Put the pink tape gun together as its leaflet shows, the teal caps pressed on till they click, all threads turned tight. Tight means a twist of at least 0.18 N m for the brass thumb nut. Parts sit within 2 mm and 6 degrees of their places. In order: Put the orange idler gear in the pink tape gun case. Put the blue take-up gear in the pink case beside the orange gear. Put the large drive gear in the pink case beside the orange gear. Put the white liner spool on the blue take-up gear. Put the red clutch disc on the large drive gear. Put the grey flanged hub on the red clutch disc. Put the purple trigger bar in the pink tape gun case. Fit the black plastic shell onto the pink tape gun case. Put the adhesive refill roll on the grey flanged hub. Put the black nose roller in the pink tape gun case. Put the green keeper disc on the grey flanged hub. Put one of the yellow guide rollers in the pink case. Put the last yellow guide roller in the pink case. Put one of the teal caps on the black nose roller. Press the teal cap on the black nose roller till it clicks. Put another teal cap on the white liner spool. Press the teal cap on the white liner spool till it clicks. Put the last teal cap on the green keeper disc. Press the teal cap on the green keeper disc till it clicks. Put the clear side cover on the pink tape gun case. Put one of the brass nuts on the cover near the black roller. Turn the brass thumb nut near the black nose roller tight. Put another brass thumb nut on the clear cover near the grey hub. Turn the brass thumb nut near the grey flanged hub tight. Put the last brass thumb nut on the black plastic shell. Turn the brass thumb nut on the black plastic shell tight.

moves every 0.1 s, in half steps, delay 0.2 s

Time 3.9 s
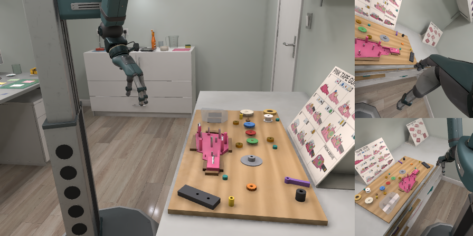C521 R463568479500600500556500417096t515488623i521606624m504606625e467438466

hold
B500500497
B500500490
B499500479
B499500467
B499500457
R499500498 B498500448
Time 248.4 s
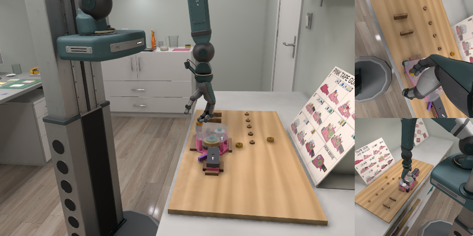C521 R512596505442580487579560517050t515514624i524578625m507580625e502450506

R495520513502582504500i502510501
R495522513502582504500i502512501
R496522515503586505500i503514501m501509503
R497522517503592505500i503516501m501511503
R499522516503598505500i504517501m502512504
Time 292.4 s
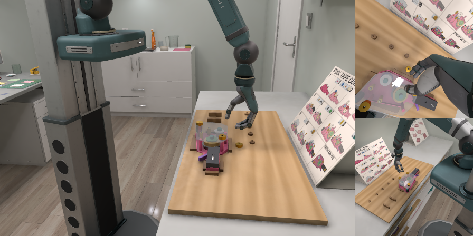C521 R545594484442580517577560478031t515524624i524571625m507570625e505461493

R506528508500396500500
R503534507500394500500
R502536508500396500500
R502536510500396500500
R502534510500404500500
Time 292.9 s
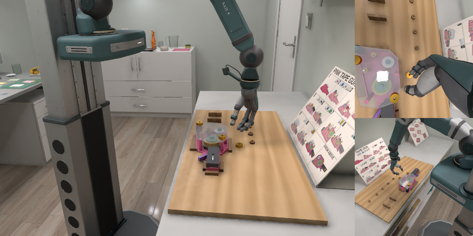C521 R548599484453580462562560550033t515523624i524571625m507571626e509467498

R502528508500424500500
R501520506500448500500
R501508502500474500500
hold
hold
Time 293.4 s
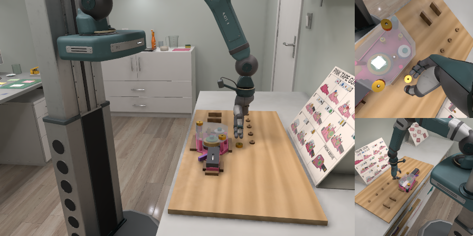C521 R551607485492580440511560579033t515523624i524571625m507571626e511472501

R500512500
R500522500
R500526500
R501520497
R502512490499502498500
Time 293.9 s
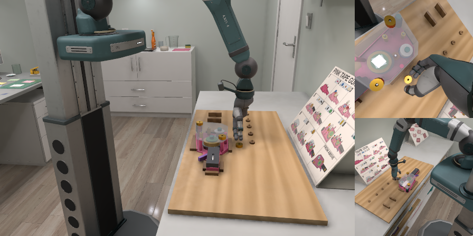C521 R551609485493580440508560579033t515523624i524571625m507571626e511474501

R504504480499504498500
R507500472500506500500
R510498469500506500500
R510500469500506500500
R509498472500506500500
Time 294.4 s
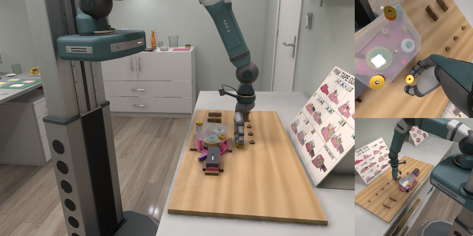C521 R552612481492580440510560579033t515523624i524571625m507571626e512477499

R506484484499510498500
R505470496499516494500
R504474500498536487500
R507486497498556481500
R507494492500568476500
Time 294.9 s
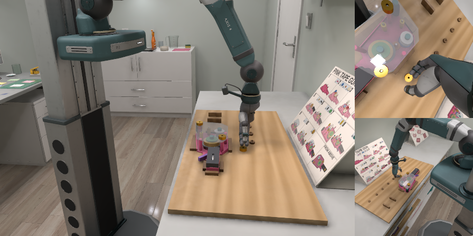C521 R554609476488580441518560578033t515523624i524571625m507571626e511476496

R508494489503570474500
R506492490505572473500
R505492491507572472500
R500496491510570471500
R497500493511568468500
